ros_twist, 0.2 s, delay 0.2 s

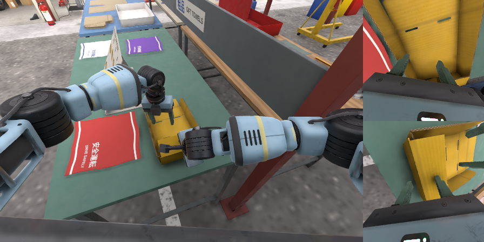R 470 10 870, 47 19 -86, 80 33 51, 57. L 597 105 880, -2 -10 -99, -10 -99 11, 70. Base. Camera 143 4 1395, 66 3 -75, 5 -100 0

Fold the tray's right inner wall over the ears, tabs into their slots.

right_twist: {linear: {x: 0.000, y: 0.000, z: 0.000}, angular: {x: 0.00, y: 0.00, z: 0.00}}
right_gripper: {position: 0.057}
left_twist: {linear: {x: -0.001, y: 0.002, z: 0.003}, angular: {x: -0.01, y: -0.02, z: 0.02}}
left_gripper: {position: 0.070}
cmd_vel: {linear: {x: 0.000, y: 0.000}, angular: {z: 0.00}}
